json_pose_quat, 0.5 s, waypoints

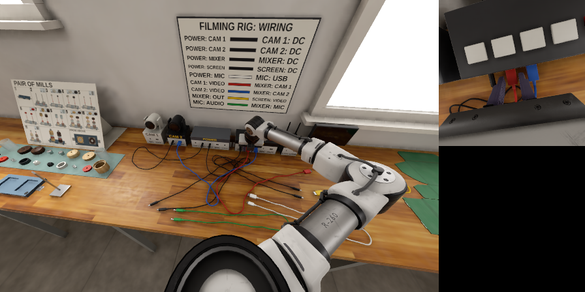R 817 -78 899, 34 0 -94, 0 -100 0, 29. Base. Camera 251 10 1461, 71 8 -70, 12 -99 0
{"arm": {"position": [0.817, -0.078, 0.899], "rotation": [0.002, 0.985, -0.001, 0.175], "gripper": 0.029}, "base": [0.000, 0.000, 0.000]}

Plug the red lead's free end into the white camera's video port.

{"arm": {"position": [0.795, -0.120, 0.944], "rotation": [0.016, 0.981, -0.081, 0.175]}, "base": [-0.001, 0.000, 0.000]}
